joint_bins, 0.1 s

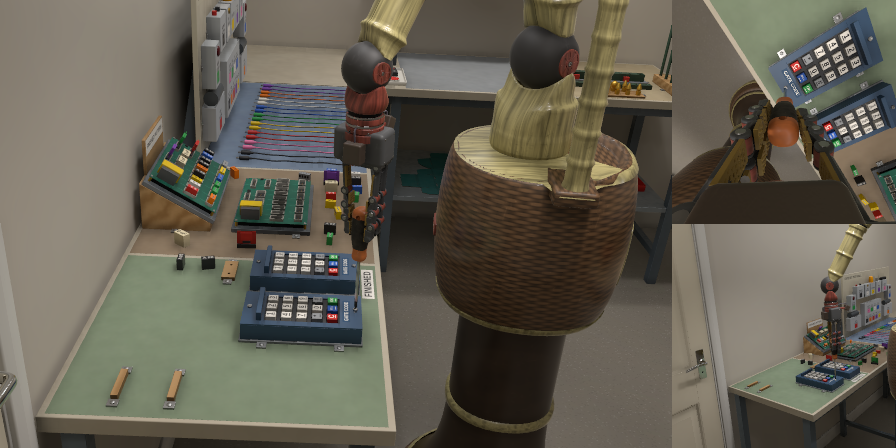R joints -42 4 36 111 1 30 -28, 345 287 222, -3 -1 -100, 93 -37 -2, 31. Torso joints 384. Base. Camera 284 1449 797, 8 -89 -44, -99 -11 5

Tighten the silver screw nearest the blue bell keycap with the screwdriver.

127 128 128 128 124 128 90 42 128 128 128 128
